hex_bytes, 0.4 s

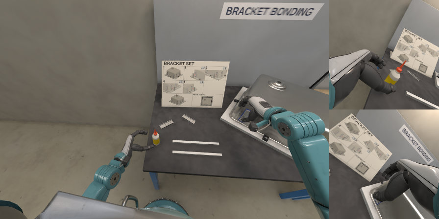R 359 408 351, 2 92 38, 8 -38 92, 56, tips 15 11 124, 21 82 126, 4 82 125. L -83 531 280, 83 38 42, 45 0 -89, 67, tips 15 -5 125, 21 -86 125, 4 -87 125. Base. Head 10 48. Camera 1387, 0 74 67, 100 0 0

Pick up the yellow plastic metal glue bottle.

8008008008008008006BA80080080080080080080080080081080C9B68008008006228017D0800800814800800821800800800800800800
